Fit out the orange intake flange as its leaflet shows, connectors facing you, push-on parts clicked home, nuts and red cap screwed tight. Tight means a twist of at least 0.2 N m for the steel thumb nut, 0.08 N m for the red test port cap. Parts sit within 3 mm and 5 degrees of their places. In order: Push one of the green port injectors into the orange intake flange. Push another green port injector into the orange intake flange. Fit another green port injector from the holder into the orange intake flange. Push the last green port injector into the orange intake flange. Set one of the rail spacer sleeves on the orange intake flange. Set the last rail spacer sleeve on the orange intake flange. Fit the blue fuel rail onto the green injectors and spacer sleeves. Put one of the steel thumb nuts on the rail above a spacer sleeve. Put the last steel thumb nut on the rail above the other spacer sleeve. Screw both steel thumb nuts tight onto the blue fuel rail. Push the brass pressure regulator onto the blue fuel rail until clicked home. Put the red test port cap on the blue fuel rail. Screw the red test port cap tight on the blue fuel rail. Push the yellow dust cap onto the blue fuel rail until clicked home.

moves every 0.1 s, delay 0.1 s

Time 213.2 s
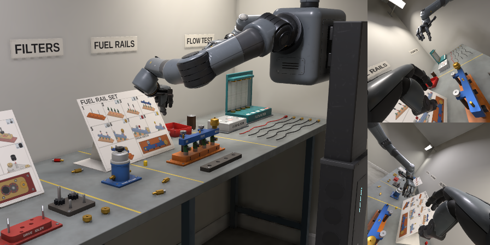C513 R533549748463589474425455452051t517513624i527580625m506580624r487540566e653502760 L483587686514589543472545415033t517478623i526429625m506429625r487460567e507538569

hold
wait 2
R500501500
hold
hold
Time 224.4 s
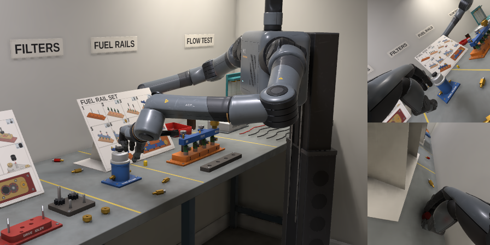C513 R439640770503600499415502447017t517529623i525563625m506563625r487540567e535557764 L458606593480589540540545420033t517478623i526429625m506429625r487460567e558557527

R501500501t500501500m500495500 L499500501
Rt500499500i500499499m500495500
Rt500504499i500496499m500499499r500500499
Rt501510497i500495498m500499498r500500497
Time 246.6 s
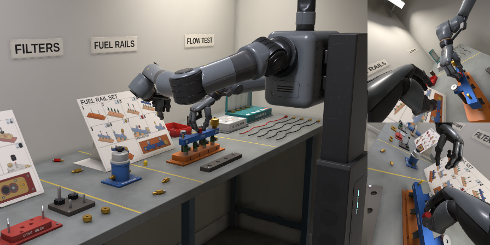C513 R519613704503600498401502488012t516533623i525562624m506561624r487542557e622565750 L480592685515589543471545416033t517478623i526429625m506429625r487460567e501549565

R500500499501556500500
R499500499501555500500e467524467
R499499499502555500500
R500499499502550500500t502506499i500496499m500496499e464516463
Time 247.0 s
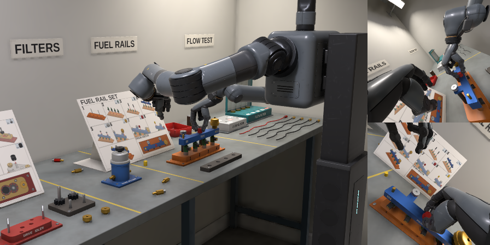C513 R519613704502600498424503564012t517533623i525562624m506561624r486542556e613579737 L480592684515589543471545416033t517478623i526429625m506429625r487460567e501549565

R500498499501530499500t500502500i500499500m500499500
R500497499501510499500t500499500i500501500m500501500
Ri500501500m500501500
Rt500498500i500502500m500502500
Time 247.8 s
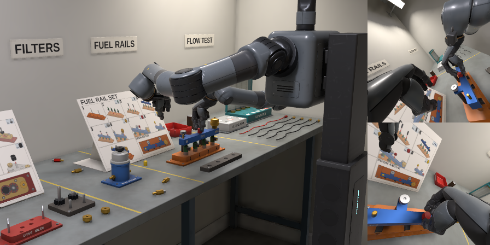C513 R518612704502600499461502592019t516529623i525566625m506565625r486542556e603584727 L480592684515589543471545416033t517478623i526429625m506429625r487460567e501549565

R501500500500486500500t500499500m500501500r500499505
R501501500500464500500t500499500r500497506
R502501500500450500500r500498507e533479540
R502500501499445500500t500499500r500499505
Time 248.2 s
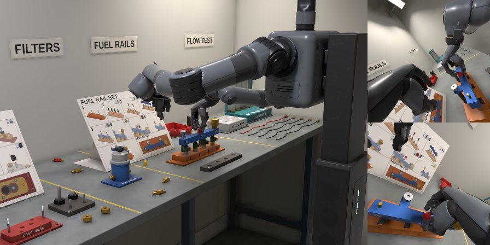C513 R518613704502600499439502580022t516528623i525567625m506566624r487541560e607581733 L480592684515589543471545416033t517478623i526429625m506429625r487460567e501549565

R502500501499444500500r500500504
R501499500499445501500e524465531
R500499500499446501500
R500499501499447500500
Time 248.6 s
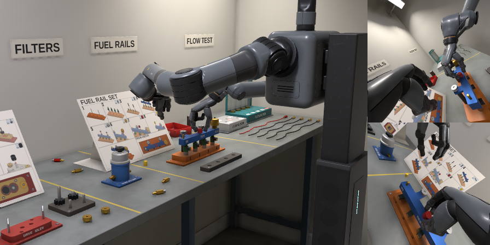C513 R519613704503600500400503509023t516527623i525567625m506566624r487540566e620568748 L481592685515589543471545416033t517478623i526429625m506429625r487460567e501549565

R500499502499449500500
R500499502499452500500
R499499502499454500500
R499499501499452500500
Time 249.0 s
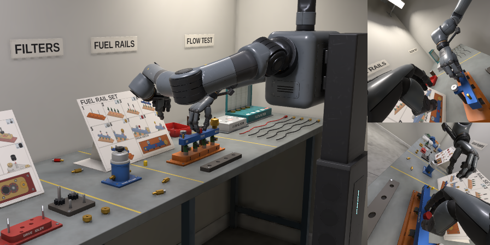C513 R520614704503600500422502438023t516527623i525567625m506566624r487540566e617552755 L480592684515589543471545416033t517478623i526429625m506429625r487460567e501549565

R499498499499450500500
R499498499499448500500
R499499499499445499500t501501500i500498500m500498500
R499499499500444499500t501504500i500495500m500496500
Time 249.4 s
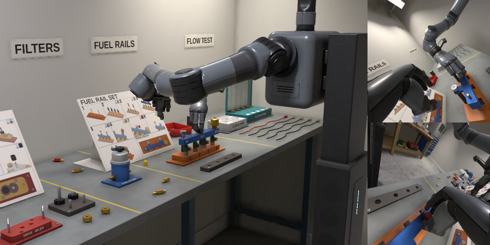C513 R520614705502600500485500401023t516527623i525567625m506566624r487540566e603550752 L480592684515589543471545416033t517478623i526429625m506429625r487460567e501549565

R499499499500444499500m500496500
R499499500500444499500i499495500m500496500
R499498499500447500500t500503500i499495500m500496500e463491470
R500498499501466500500t500498500i499494500m500496500
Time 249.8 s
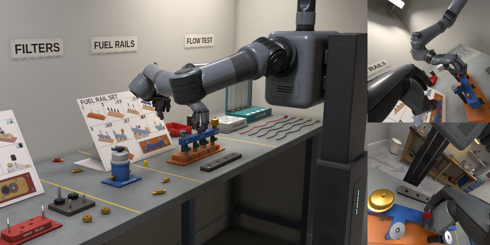C513 R519613705502600498570498429015t517530623i525562625m506562624r487540566e580548737 L480592684515589543471545416033t517478623i526429625m506429625r487460567e501549565

R501499500501489499500t499500500i500498499m500501500
R501500501500518499500t500504499i500496498m500500499
R500500501500542500500t500510498i500496498m500498499r500500497
R501500500500552500500t501512497i500495498m500496498e536505529
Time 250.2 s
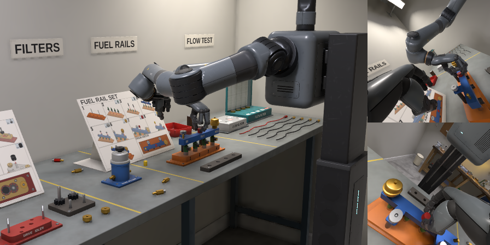C513 R519613705502600499576498435015t517529623i525560625m506561624r487540566e580548737 L480592684515589543471545416033t517478623i526429625m506429625r487460567e501549565

R502500500500554500500t502510498r500500497
R502500499500555500500i499494498m500495498r500500497
R502499499500555500500r500500497e548501526
R501500500500553501500r500500497
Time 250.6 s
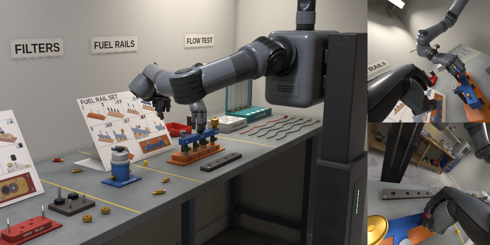C513 R519613705503600500506500400012t516532623i525560624m506561624r487540563e597551749 L480592684515589543471545416033t517478623i526429625m506429625r487460567e501549565

R501501500500551501500r500500497
R502500499500550500500e536505509
R502500499500549500500e532519501
R501500499500548501500r500501498
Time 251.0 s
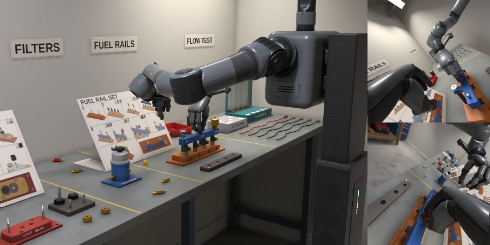C513 R519614704503600500434502425012t516532623i525561625m506561624r487540559e614551755 L480592684515589543471545416033t517478623i526429625m506429625r487460567e501549565

R501500499500549502500
R501500498500550501500
R501500498501553501500t503509497r500502499
R500500499501555501500
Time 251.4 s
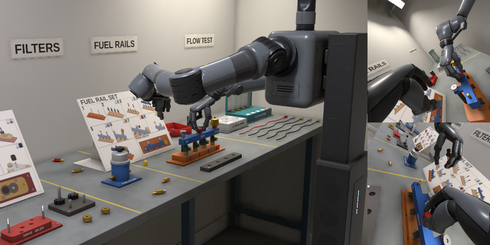C513 R519614704503600499401503490012t516532623i525561625m506561624r487541557e621564751 L480592684515589543471545416033t517478623i526429625m506429625r487460567e501549565

R500500499501555500500
R500500499501555500500e465524469
R500500499501556500500
R500499499501548500500t501505499i500495499m500497499e466516464
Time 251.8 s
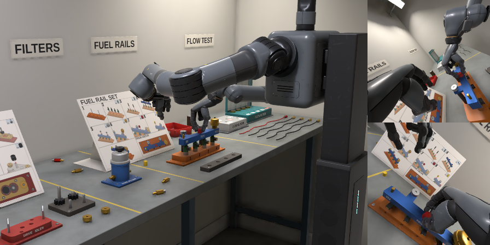C513 R519613704502600498425503566012t518532623i525561625m506560624r486543556e612578738 L480592684515589543471545416033t517478623i526429625m506429625r487460567e501549565

R500498499501528499500t500502500i500499500m500499500
R501497499t500499500i500501500m500501500
Ri500502500m500502500
Rt500498500i500502500m500502500
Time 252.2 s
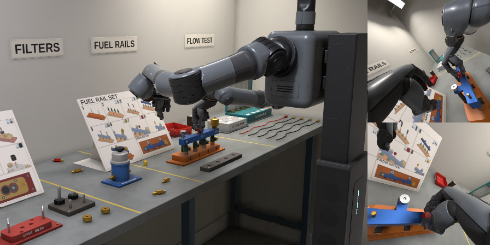C513 R518613704502600499462502592014t517531623i525562625m506561625r486543556e603582729 L480592684515589543471545416033t517478623i526429625m506429625r487460567e501549565

Rt500498500i500502500m500503500
Rt500497500i500503500m500503500
Rt500498500
Ri500503500m500502500r500499502
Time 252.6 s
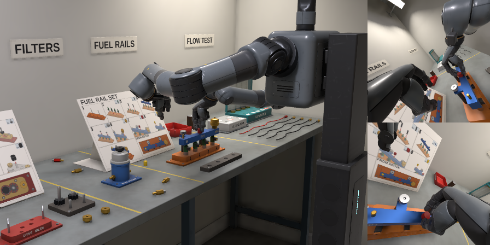C513 R519613704502600499461502592019t517529623i525565625m506564624r486543556e602582729 L480592684515589543471545416033t517478623i526429625m506429625r487460567e501549565

R500500500500484500500t500499500i500501499r500499505
R500501500500461500500r500498506
R501501500500449500500m500501500r500498506e534477541
R503501500499445500500t499499500r500499505
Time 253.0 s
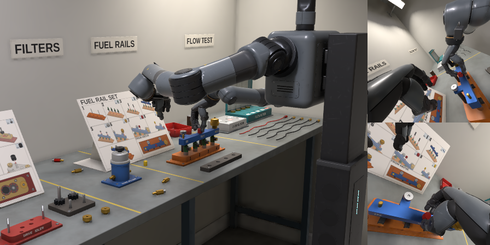C513 R518613704503600500438502578022t517528623i525567624m506566624r487541561e607580734 L480592684515589543471545416033t517478623i526429625m506429625r487460567e501549565

R502500501499444500500r500500504
R501500500499445501500e524464530
R501499500499446501500
R501499501499448500500
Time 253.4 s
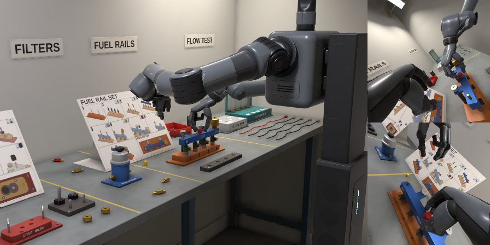C513 R519614704503600500400503507024t517527623i525567624m506567624r487540566e620566749 L481592685515589543471545416033t517478623i526429625m506429625r487460567e501549565

R500499502499451500500
R500500503499453500500
R500500502499454500500e477481501
R500499501499452499500
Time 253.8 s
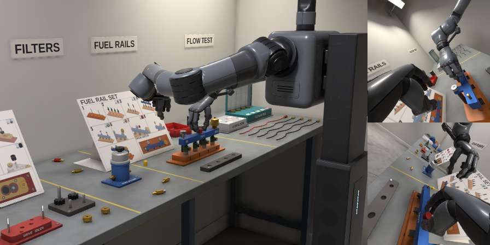C513 R520614705502600500422502437024t517527623i525567624m506567624r487540566e617550756 L480592684515589543471545416033t517478623i526429625m506429625r487460567e501549565

R500498500499450499500
R499498499499448500500
R499499499499446500500
R500499500499445499500
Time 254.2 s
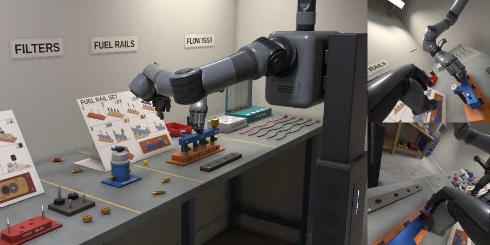C513 R519614705502600500486500401024t517527623i525567624m506567624r487540566e602549752 L480592684515589543471545416033t517478623i526429625m506429625r487460567e501549565

R499499500500445499500t500502500i500499500m500498500
R499500499500445499500t500504500i500497500m500495500e457491468
R500499499501444499500
R500499499501444500500t500504500i500496500m500495500e465477472
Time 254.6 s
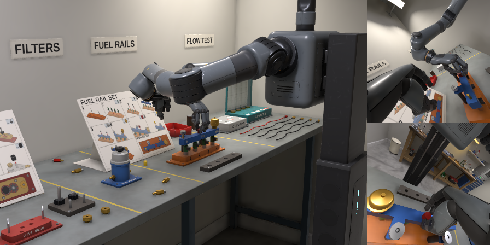C513 R519614705502600499563498422021t517528623i525566624m506565625r487540566e583548740 L480592684515589543471545416033t517478623i526429625m506429625r487460567e501549565

R499500499500447500500t500501500i500496500m500495500e472469477
R500499500501465499500t500499500i500496500m500495500
R501499500501490499500t500499500i500501500m500499500e493490494
R501499501500519500500t500505499i500499499m500500499e503492506
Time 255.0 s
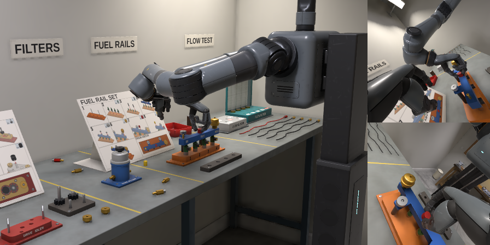C513 R519613705503600499599497483015t517529624i525562625m506559625r487540566e571538731 L480592684515589543471545416033t517478623i526429625m506429625r487460567e501549565

R501500502500542500500t501509498i500498499m500498498r500500497
R501500502500553500500t501511497i500496499m500496498
R502500501500555500500r500500497
R502500501500556500500t502509498i500496499r500500497
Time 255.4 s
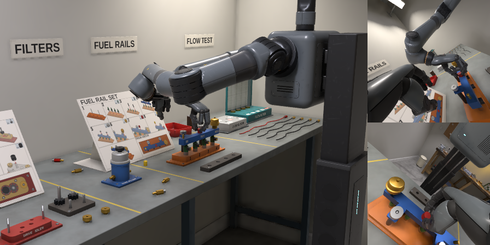C513 R519613705502600500578498437013t516532623i525562624m506559624r487541564e577538737 L480592684515589543471545416033t517478623i526429625m506429625r487460567e501549565

R503500500499556500500m500495498r500500497e540497533
R503500500499555500500r500500497
R503500500499555500500r500500497e541488526
R502500499500552500500
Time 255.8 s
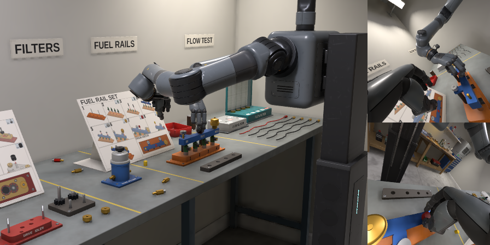C513 R519614705502600500506500400012t516532623i525562624m506559624r487541561e594537750 L480592684515589543471545416033t517478623i526429625m506429625r487460567e501549565

R502500498500547500500r500501497e524469513
R502500498499540501500e511455505
R502500498499532501500e502457499
R502499498499525501500t503508498i500496499r500501499e498468496
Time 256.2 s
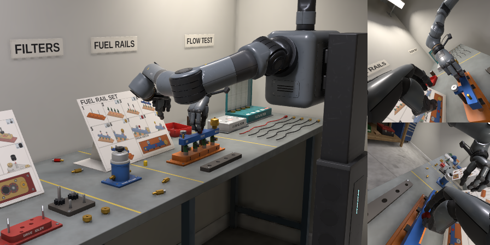C513 R519614705503600501440502420012t516532623i525562624m506559624r487541557e604524755 L480592685515589543471545416033t517478623i526429625m506429625r487460567e501549565

R502500497499522500500
R503500496499521500500
R503500496499526500500
R503501496499536500500e521547508
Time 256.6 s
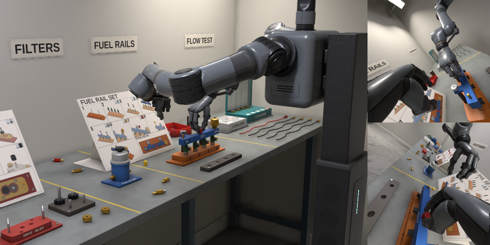C513 R519614705503600500413503450012t516532623i525562624m506559624r486542557e608523757 L480592685515589543471545416033t517478623i526429625m506429625r487460567e501549565

R502500497500544500500e513544503
R501500496500550501500
R500500496500554501500e486535491
R500500497500556501500e473530485
